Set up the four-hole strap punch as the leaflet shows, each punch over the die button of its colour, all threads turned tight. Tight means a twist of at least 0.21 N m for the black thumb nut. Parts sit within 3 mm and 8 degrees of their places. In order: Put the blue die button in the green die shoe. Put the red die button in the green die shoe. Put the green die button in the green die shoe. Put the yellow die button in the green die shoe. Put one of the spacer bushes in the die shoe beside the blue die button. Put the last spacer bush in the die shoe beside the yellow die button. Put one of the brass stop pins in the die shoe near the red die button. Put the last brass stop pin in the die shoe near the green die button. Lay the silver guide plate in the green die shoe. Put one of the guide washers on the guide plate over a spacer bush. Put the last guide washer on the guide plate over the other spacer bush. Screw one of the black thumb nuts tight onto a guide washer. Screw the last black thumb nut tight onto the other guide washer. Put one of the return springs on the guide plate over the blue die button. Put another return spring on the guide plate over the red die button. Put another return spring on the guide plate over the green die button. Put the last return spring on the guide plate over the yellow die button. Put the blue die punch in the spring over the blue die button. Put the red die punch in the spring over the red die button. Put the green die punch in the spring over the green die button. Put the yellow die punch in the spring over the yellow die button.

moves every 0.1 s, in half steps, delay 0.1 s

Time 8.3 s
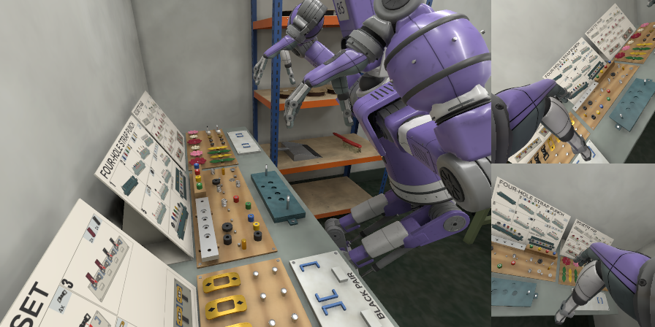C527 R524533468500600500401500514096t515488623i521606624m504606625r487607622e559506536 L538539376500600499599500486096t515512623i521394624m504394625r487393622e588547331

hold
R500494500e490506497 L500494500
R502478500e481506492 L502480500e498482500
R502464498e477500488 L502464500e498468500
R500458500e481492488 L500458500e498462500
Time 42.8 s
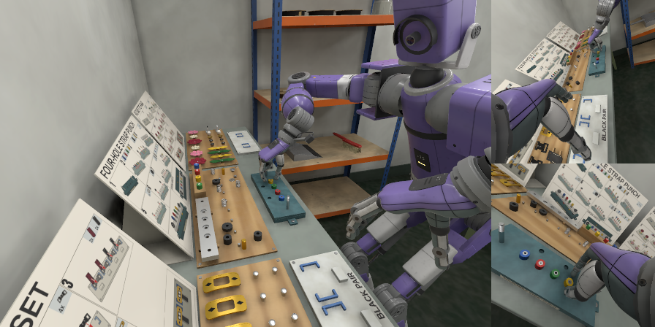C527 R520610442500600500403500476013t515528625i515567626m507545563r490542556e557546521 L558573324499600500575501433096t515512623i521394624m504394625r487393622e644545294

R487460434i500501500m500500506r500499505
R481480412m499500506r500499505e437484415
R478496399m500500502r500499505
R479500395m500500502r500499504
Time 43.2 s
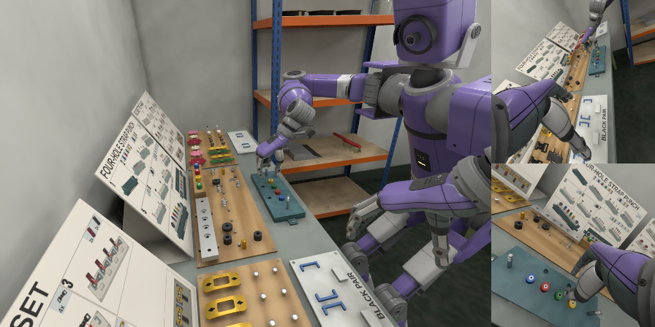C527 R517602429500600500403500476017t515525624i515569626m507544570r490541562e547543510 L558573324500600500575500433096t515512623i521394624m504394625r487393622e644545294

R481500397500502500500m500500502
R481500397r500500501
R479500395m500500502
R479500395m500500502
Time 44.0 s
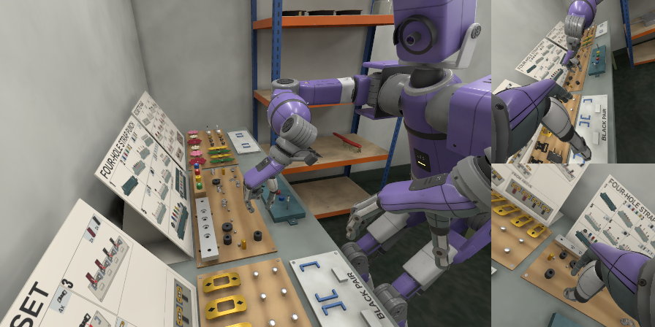C527 R507602385501600501403501477017t515525624i515569626m506543574r490540566e533545466 L558573324500600500575500433096t515512623i521394624m504394625r487393622e644545294

R491500467
R497500488
hold
hold
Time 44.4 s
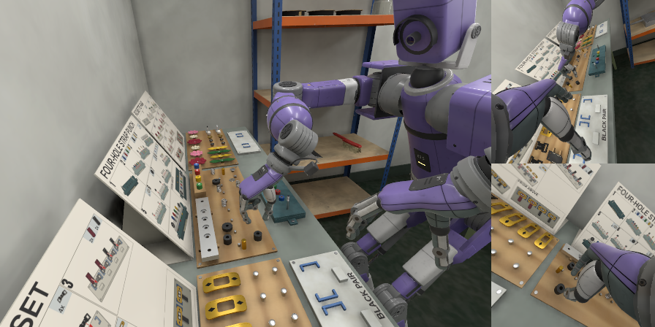C527 R505602376501600501403501477017t515525624i515569626m506544574r490540566e534545457 L558573324499600500575500433096t515512623i521394624m504394625r487393622e644545294

hold
hold
R498500500
hold
hold
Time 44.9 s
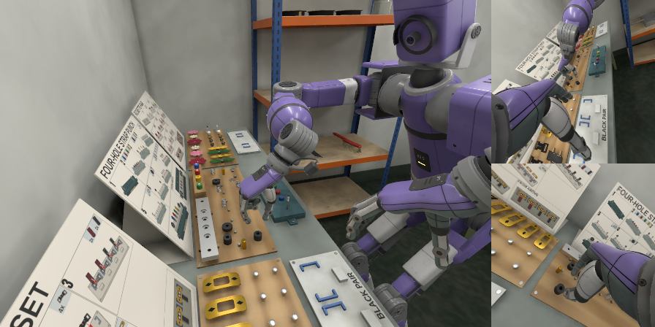C527 R505602376500600500403500477017t515525624i515569626m506544574r490540566e534545458 L558573324499600500575501433096t515512623i521394624m504394625r487393622e644545294

hold
R502514502
R504530502
R502546500498500500500
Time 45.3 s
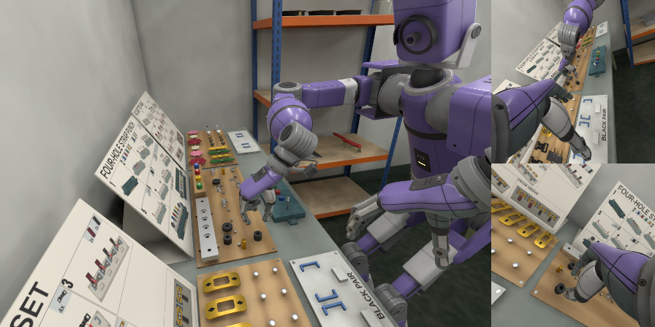C527 R505604377500600501403500477017t515525624i515569626m506544574r490540566e534546458 L558573324499600500575501433096t515512623i521394624m504394625r487393622e644545294

R502552498t500503500i499497500
R500542500t500505500i500495500
R500528500t500505500i500494500
R500514500t500505500i500494500
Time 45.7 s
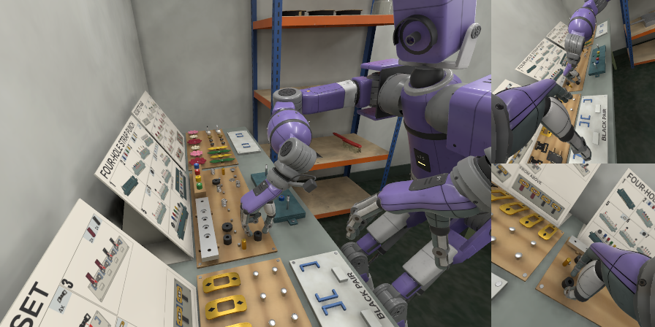C527 R505613377500600500403500477012t515528625i515566626m506544574r490540566e534551457 L558573324499600500575501433096t515512623i521394624m504394625r487393622e644545294

Rt500504500i500494500
Rt500501500i500498500
Rt501504498i501495498m500500499
Rt501509497i502491497m500500497r500500497
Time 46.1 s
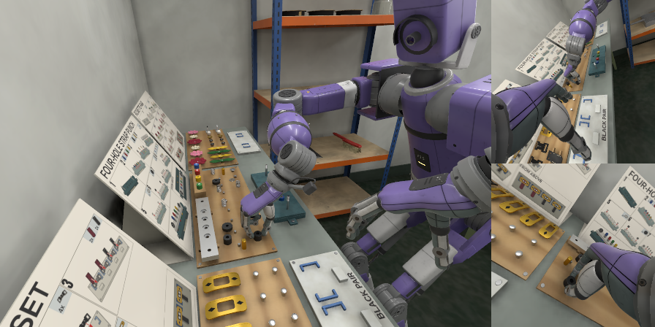C527 R505614377500600500403500477008t515530625i515563626m506544574r490540566e534552457 L558573324499600500575501433096t515512623i521394624m504394625r487393622e644545294

R500498500t501512496i502488496
R500484500i501489497m500500497r500500497
R500464502m500500497r500500497
R503442506500498500500m500500497
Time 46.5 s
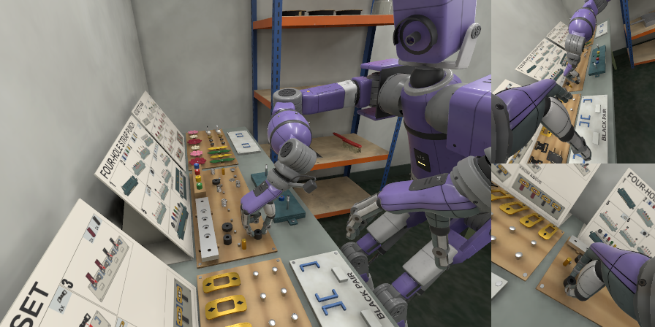C527 R505613377500600500403500477007t515531624i515562625m507544571r490540563e534551457 L558573324499600500575501433096t515512623i521394624m504394625r487393622e644545294

R511428513500496500500m500500497r500500497
R530434535500492500500
R548452557500490500500i502489496m500500497r500501497
R561474573500490500500
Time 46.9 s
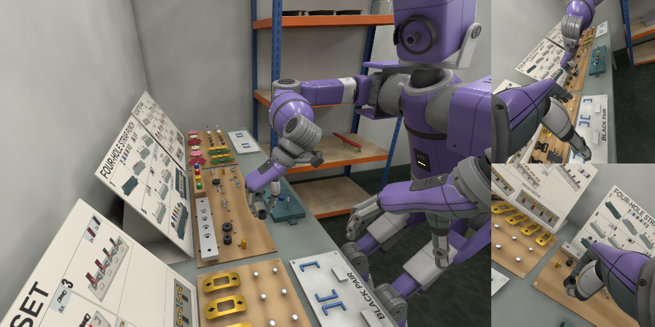C527 R510599382500600499404499473007t515531624i515562626m507544568r490540559e533544463 L558573324499600500575501433096t515512623i521394624m504394625r487393622e644545294

R564490577502490500500
R561500571502490498500m500500497r500501498
R556504564500490498500
R543508551500490498500
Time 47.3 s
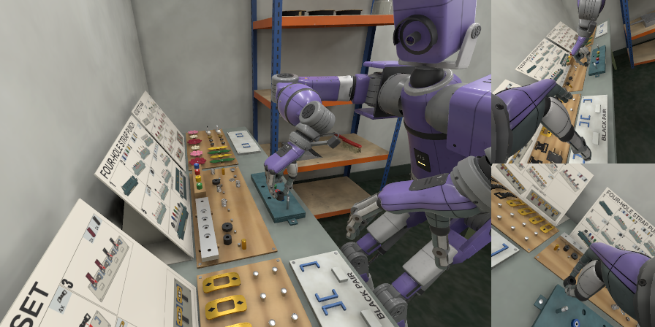C527 R523596397499600499406499466007t515531624i516561625m507544565r490542557e534541479 L558573324499600500575501433096t515512623i521394624m504394625r487393622e644545294

R527512533502490498500t502511497m500501499r500501499
R514510516
R504504504500498498500
hold
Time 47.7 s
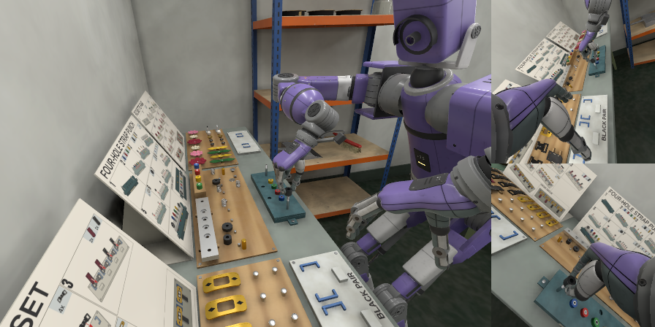C527 R529598403500600500408500461007t515531624i516561625m507545563r490543556e536542487 L558573324499600500575501433096t515512623i521394624m504394625r487393622e644545294

hold
hold
R500504498
R502508500
R502512500e500500498
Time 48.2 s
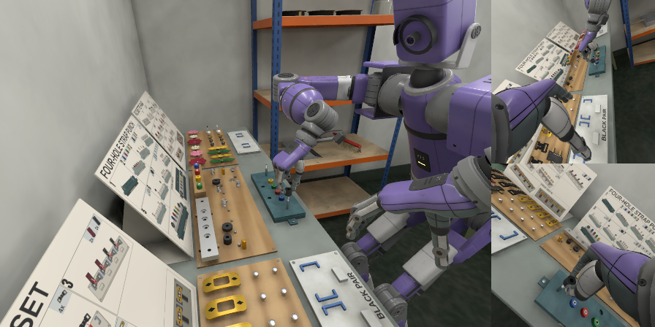C527 R529598403500600500408500461007t515531624i516561625m507545563r490543556e536543488 L558573324499600500575501433096t515512623i521394624m504394625r487393622e644545294

R500512500
R500512500
R500512500
R500510500
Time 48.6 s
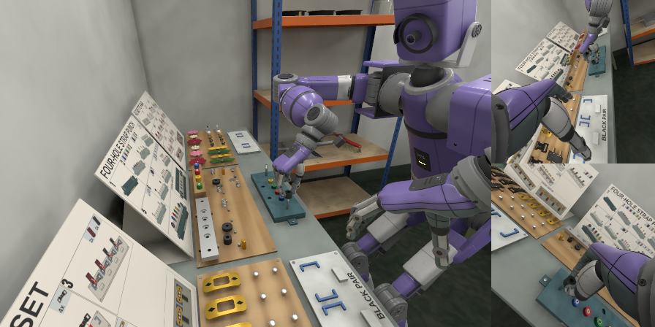C527 R529601403500600500408500461007t515531624i516561625m507545563r490543556e536543488 L558573324499600500575501433096t515512623i521394624m504394625r487393622e644545294

R500512500
R500512500
R500512500
R500510500
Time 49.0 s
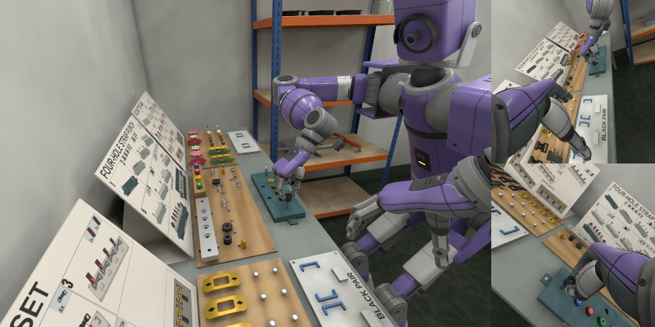C527 R529603403500600500408500461007t515531624i516561625m507545563r490543556e536545487 L558573324499600500575501433096t515512623i521394624m504394625r487393622e644545294

R500512500
R500512500
R500512500
R500510500
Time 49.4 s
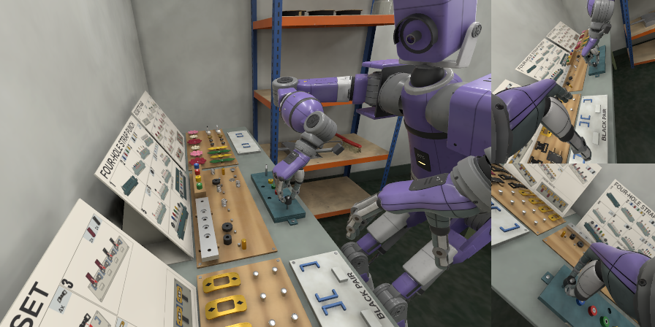C527 R529606403500600500408500461007t515531624i516561625m507545563r490543556e536546487 L558573324499600500575501433096t515512623i521394624m504394625r487393622e644545294

R500512500
R500512500
R500512500
R500510500
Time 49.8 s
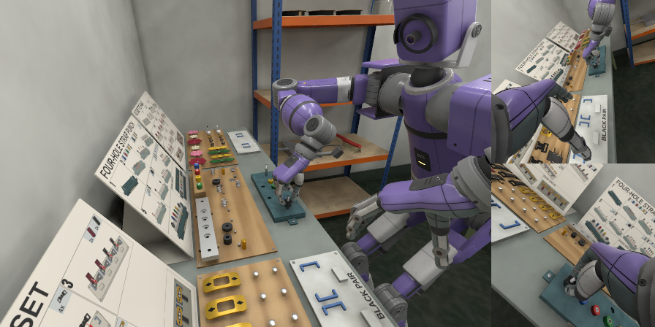C527 R529608403500600500408500461007t515531624i516561625m507545563r490543556e536548487 L558573324499600500575501433096t515512623i521394624m504394625r487393622e644545294

R500512500
R500512500
R500508500
hold
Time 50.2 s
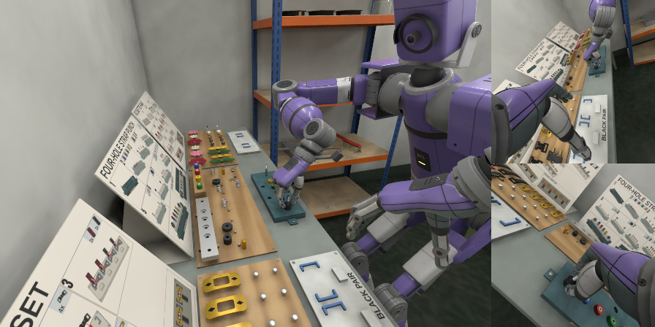C527 R529611403500600500408500461007t515531624i516561625m507545563r490543556e537549487 L558573324499600500575501433096t515512623i521394624m504394625r487393622e644545294

hold
Rt501508498i501493498
Rt500502500i500498500
Rt500499500i500501500
Rt500499500i500501500
Rt500498500i500502500
Rt500498500i500502500
Rt500497500i500502500
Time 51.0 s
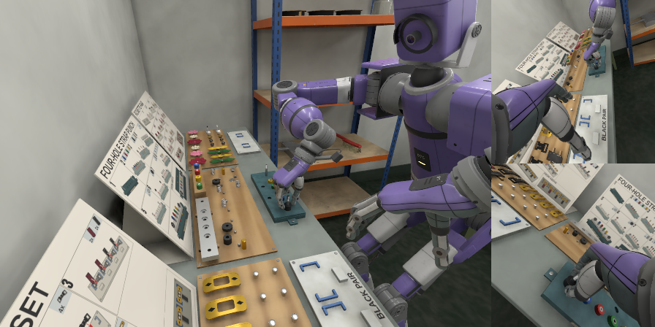C527 R529611403500600500408500461010t515529624i516564625m507545563r490543556e537550487 L558573324499600500575501433096t515512623i521394624m504394625r487393622e644545294

Rt500498500i500503500m500499503r500499503
Rm500499506r500499505
Rr500499506
R500498500t500499500m499500506r500499506
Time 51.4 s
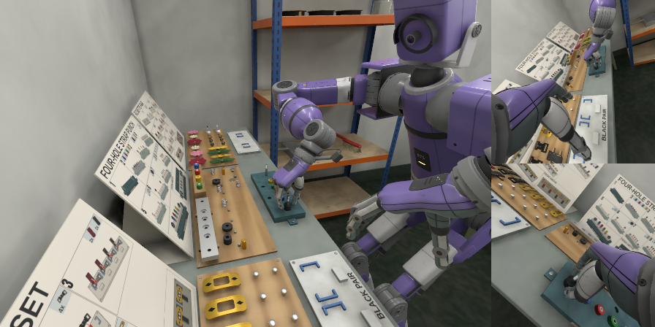C527 R529611403500600500408500461014t515527624i516567625m507544567r490542559e537550487 L558573324499600500575501433096t515512623i521394624m504394625r487393622e644545294

R500488500m499501504r500499505
R500476500r500499504
R500460500i499500500m500500502
R498450500500502500500t500499500i499501500m500500502
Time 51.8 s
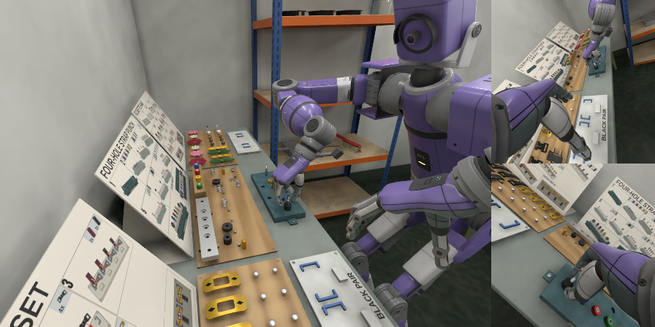C527 R529608403500600500408500461015t515526624i516568626m506544572r490541565e536548487 L558573324499600500575501433096t515512623i521394624m504394625r487393622e644545294

R487442491500508500500
R474446481500516500500i500501500m500500502
R457468469502526500500
R442488458502534500500
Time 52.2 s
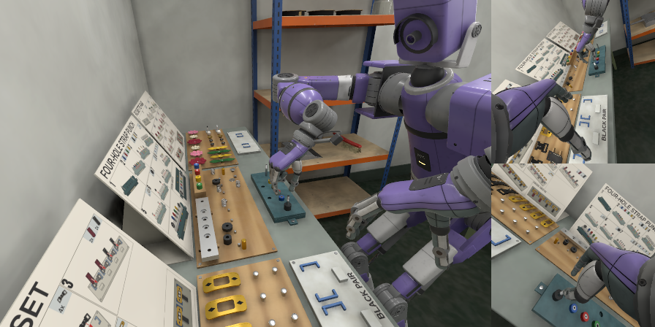C527 R525596401500600499405500469016t515525624i515569626m506544574r490540566e536542485 L558573324499600500575501433096t515512623i521394624m504394625r487393622e644545294

R435500453500538500500
R435500453500538500500
R435500453500536502500
R435500453500536502500
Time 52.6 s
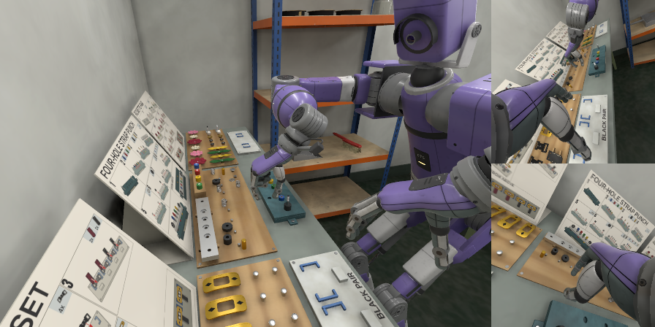C527 R511596391501600500400501496016t515525624i515569626m506544574r490540566e533542470 L558573324500600500575500433096t515512623i521394624m504394625r487393622e644545294

R433500453500538502500
R433502453500538502500
R437502453500536502500
R438506455500536502500
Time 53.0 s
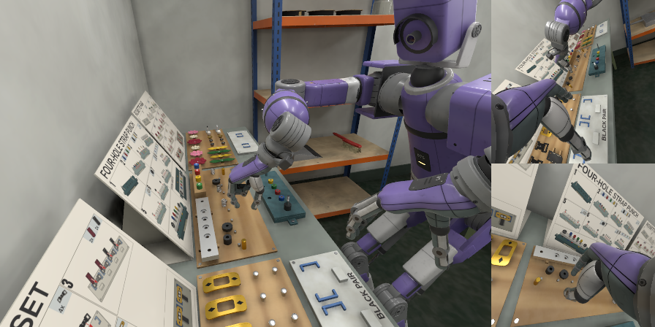C527 R496596381501600500403501523016t515525624i515569626m506544574r490540566e534542452 L558573324500600500575500433096t515512623i521394624m504394625r487393622e644545294

R448516462500538502500
R461524474500536502500
R477526486500536504500
R489524493500532504500
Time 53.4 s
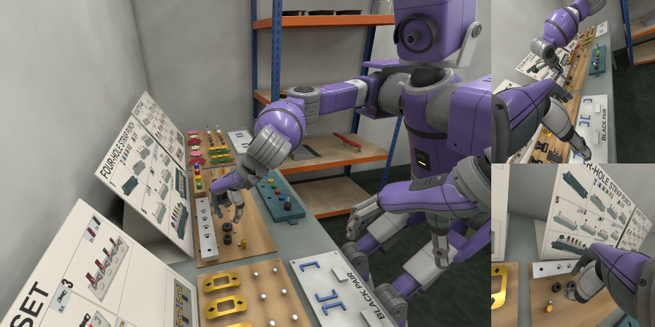C527 R486599374501600500413501549016t515525624i515569626m506544574r490540566e541545432 L558573324500600500575500433096t515512623i521394624m504394625r487393622e644545294

R496514498500520502500
hold
hold
R500504502
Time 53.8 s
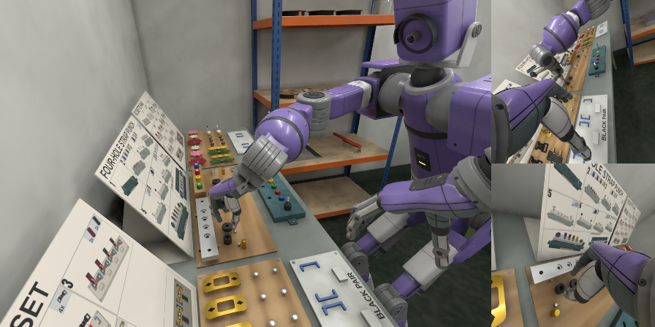C527 R486602374500600500420500560016t515525624i515569626m506544574r490540566e546547423 L558573324499600500575500433096t515512623i521394624m504394625r487393622e644545294

R500516500
R500530500
R500544500502500500500
R500550500t501502500i500497500
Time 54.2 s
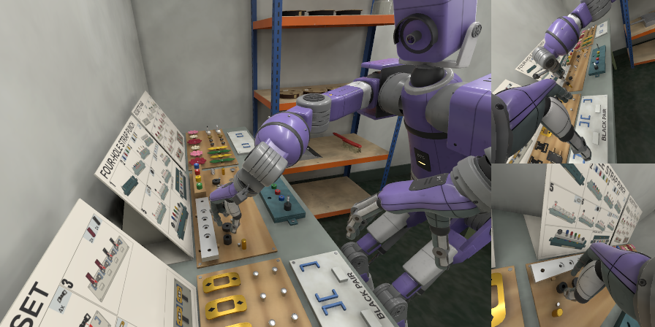C527 R486606374500600500420500560016t515525624i515569626m506544574r490540566e546549423 L558573324499600500575501433096t515512623i521394624m504394625r487393622e644545294

R500544500t500504500i500494500
R500530500t500504500
R500514500t500504500i500494500
R500504500t500503500i500494500
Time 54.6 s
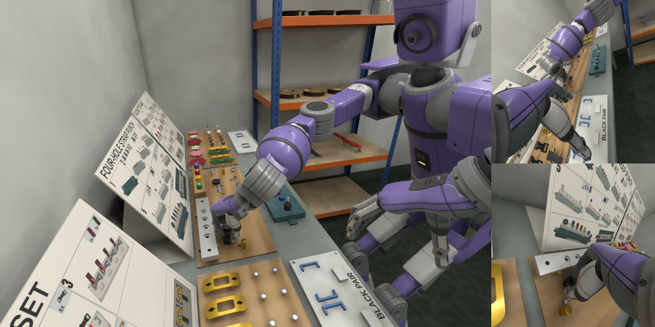C527 R486614374500600501420500560010t515529624i515564626m506544574r490540566e549554420 L558573324499600500575501433096t515512623i521394624m504394625r487393622e644545294

Rt500499500i500497499
Rt501504499i501495498m500500499
Rt501509498i501492497m500500497r500500497
Rt501513497i501490497
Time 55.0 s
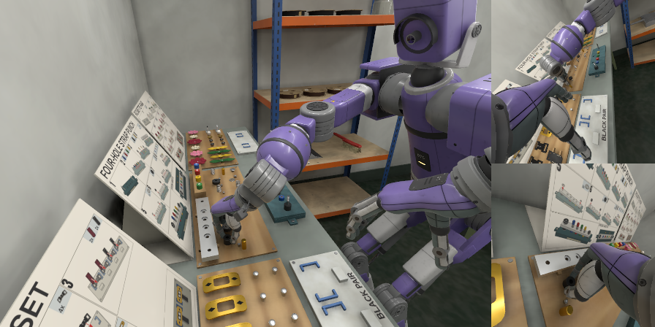C527 R486614374500600501420500560009t515528624i516561625m506544574r490540566e549554420 L558573324499600500575501433096t515512623i521394624m504394625r487393622e644545294

Rt501512497m500500497r500500497
R500490500i502489497m500500497r500500497
R500472500m500500497
R502450504m500500497r500500497
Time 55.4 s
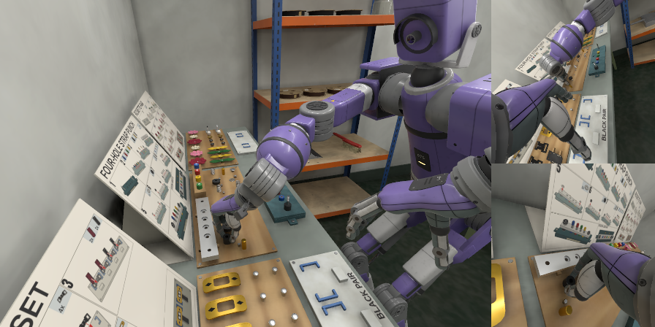C527 R486613374500600501420500560008t515530624i516561625m506544570r490541562e549554420 L558573324499600500575501433096t515512623i521394624m504394625r487393622e644545294

R504430515m500500497r500501497
R511428533500496500500
R520450558500492500500m500500497r500501497
R526468577500486500500
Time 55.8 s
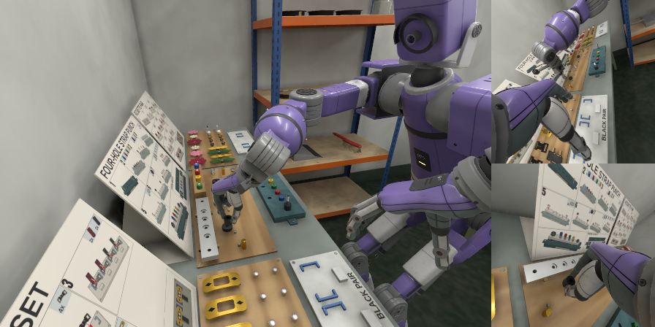C527 R488599379499600501419499558008t515530624i516561625m506544567r490541558e542546429 L558573324499600500575501433096t515512623i521394624m504394625r487393622e644545294

R533486590500478498500m500500497r500501498
R538496601500472498500
R537502602500470498500
R537502604500470498500
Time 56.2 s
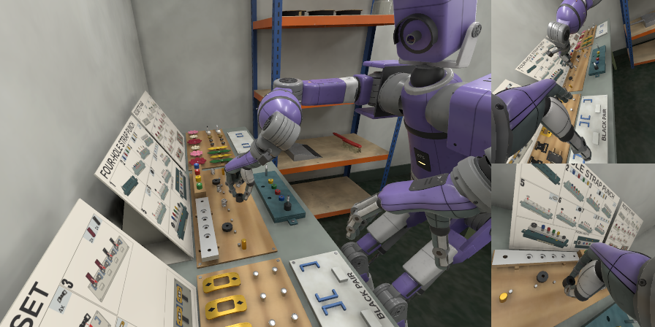C527 R495596398498600500410499543008t515530624i516561625m506545564r490542556e534542457 L558573324499600500575501433096t515512623i521394624m504394625r487393622e644545294

R537500604500470498500
R539502605500468498500
R539502605502468498500
R537502602502468498500
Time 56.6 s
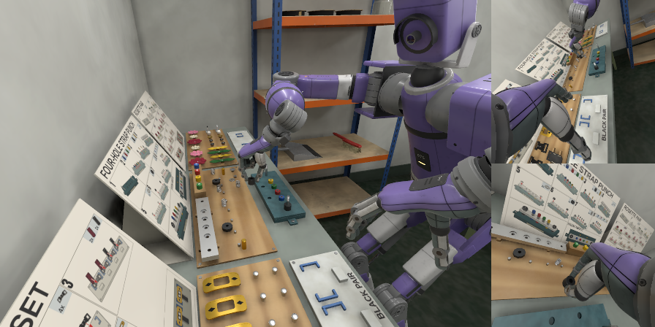C527 R504597421498600500402499521008t515530624i516561625m506544564r490543556e536541487 L558573324499600500575501433096t515512623i521394624m504394625r487393622e644545294

R535500602500468498500
R536500600500470498500
R534500594500470498500
R531502586500470498500
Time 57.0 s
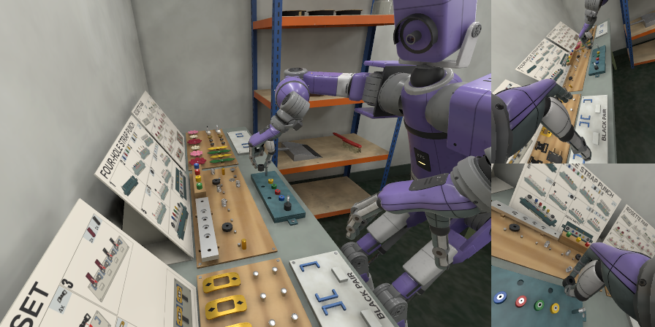C527 R512596442499600500400499498008t515530624i516561625m506544564r490543556e550541514 L558573324499600500575501433096t515512623i521394624m504394625r487393622e644545294

R523508565500470498500
R516510542500472500500
R506506521500482500500
R501502506
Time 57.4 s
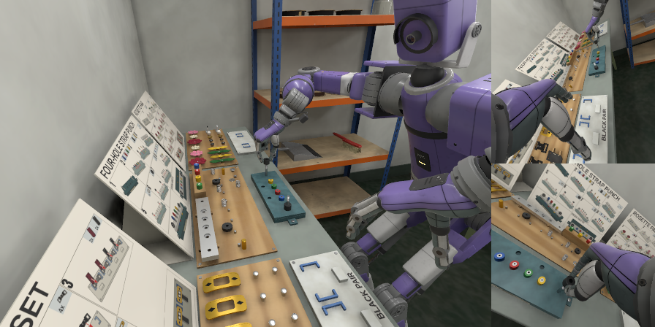C527 R516598454499600500403499477008t515530624i516561625m506544564r490543556e567542530 L558573324499600500575501433096t515512623i521394624m504394625r487393622e644545294

hold
hold
R500502500
R498506500
R498508502
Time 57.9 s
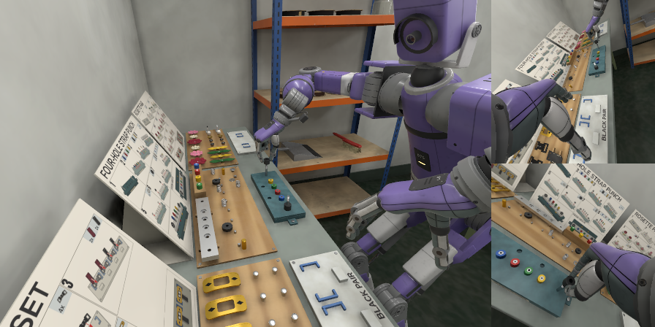C527 R517598455499600500403499476008t515530624i516561625m506544564r490543556e569542531 L558573324499600500575501433096t515512623i521394624m504394625r487393622e644545294

R498510502
R500512500
R500512498
R500512500
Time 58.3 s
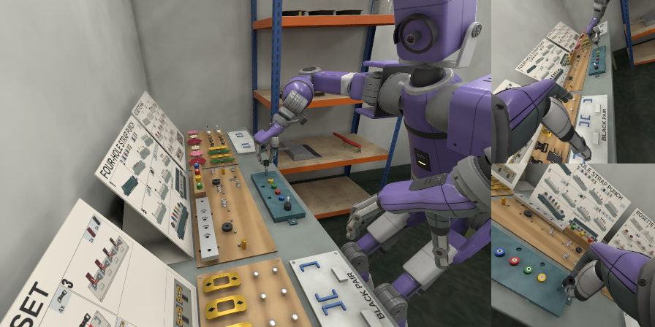C527 R516600455499600500403499476008t515530624i516561625m506544564r490543556e568543531 L558573324499600500575501433096t515512623i521394624m504394625r487393622e644545294

R500512500
R500512500
R500510500
R500510500
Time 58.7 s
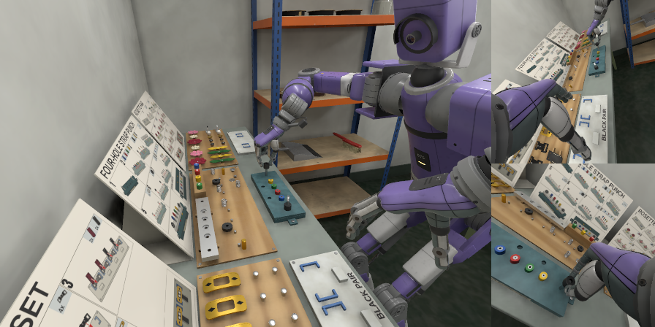C527 R516603455499600500403499476008t515530624i516561625m506544564r490543556e568544531 L558573324499600500575501433096t515512623i521394624m504394625r487393622e644545294

R500512500
R500512500
R500512500
R500512500
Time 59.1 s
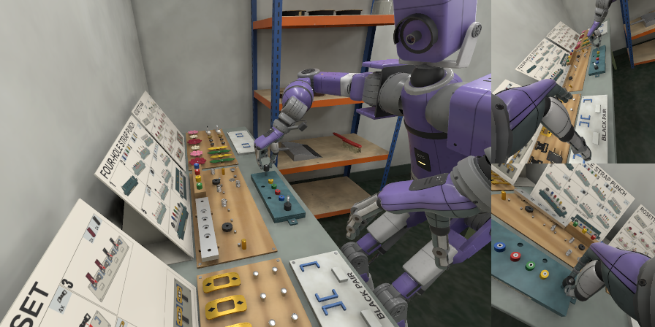C527 R516605455499600500403499476008t515530624i516561625m506544564r490543556e568544531 L558573324499600500575501433096t515512623i521394624m504394625r487393622e644545294

R500510500
R500510500
R500512500
R500512500
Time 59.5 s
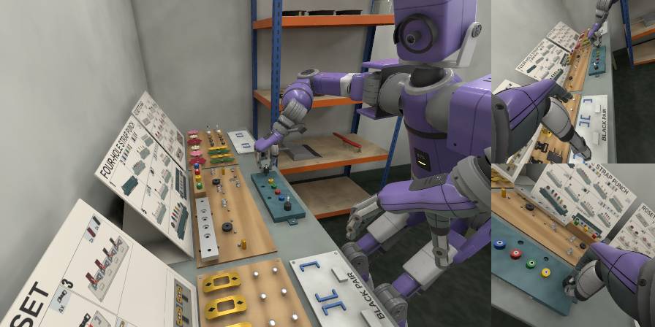C527 R516608455499600500403499476008t515530624i516561625m506544564r490543556e568545530 L558573324499600500575501433096t515512623i521394624m504394625r487393622e644545294

R500512500
R500512500
R500512500
hold
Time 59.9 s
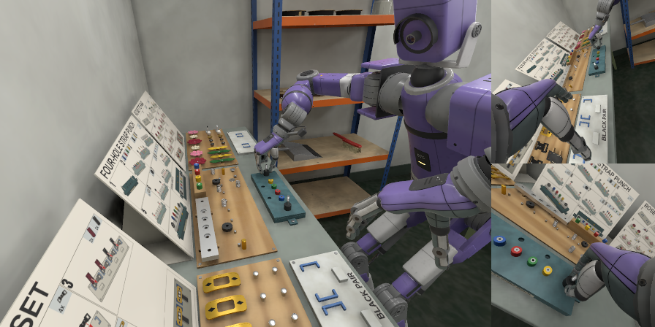C527 R516610455499600500403499476008t515530624i516561625m506544564r490543556e567546530 L558573324499600500575501433096t515512623i521394624m504394625r487393622e644545294

hold
R500502500i501491497m500501499r500501500
Rt500505499i500496499
Rt500499500i500501500m500499500r500499500
Rm500499501r500499500
